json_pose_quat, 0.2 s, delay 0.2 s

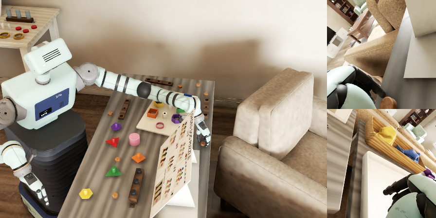R 539 -318 133, 0 0 -100, 100 0 0, 61, tips 13 -11 103, 13 89 104, 5 37 62. L 729 453 13, 0 0 -100, -100 4 0, 21, tips 13 -16 104, 13 -62 105, 5 -37 63. Base. Camera 1484 -636 1260, -54 57 -62, 72 69 1
{"right": {"position": [0.539, -0.318, 0.133], "rotation": [0.000, 0.706, 0.708, 0.001], "gripper": 0.061, "thumb": [0.013, -0.011, 0.103], "index": [0.013, 0.089, 0.104], "middle": [0.005, 0.037, 0.062]}, "left": {"position": [0.729, 0.453, 0.013], "rotation": [0.003, -0.692, 0.722, 0.000], "gripper": 0.021, "thumb": [0.013, -0.016, 0.104], "index": [0.013, -0.062, 0.105], "middle": [0.005, -0.037, 0.063]}, "base": [0.000, 0.000, 0.000]}

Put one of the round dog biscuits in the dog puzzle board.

{"right": {"thumb": [0.013, -0.010, 0.103], "index": [0.014, 0.089, 0.104], "middle": [0.005, 0.037, 0.063]}, "left": {"position": [0.727, 0.453, 0.014], "rotation": [0.002, -0.692, 0.722, 0.000], "gripper": 0.016, "thumb": [0.013, -0.021, 0.104], "index": [0.013, -0.056, 0.105]}}
